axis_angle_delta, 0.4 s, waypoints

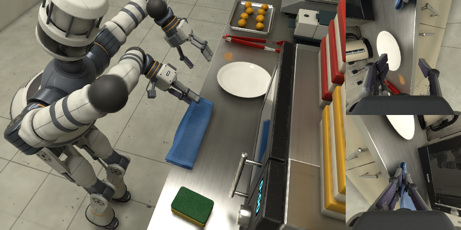R 425 98 45, 86 0 -52, 49 -33 81, 5. L 400 255 83, 67 0 -75, -75 0 -67, 75. Camera 571 -555 711, -21 63 -75, 95 31 0

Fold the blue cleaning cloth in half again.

right position: 0.8 -3.4 3.3; rotation: 0.87 -0.25 -0.44 38.2; gripper: 0.1
left position: 0.0 0.0 0.0; rotation: -0.19 -0.95 0.26 0.5
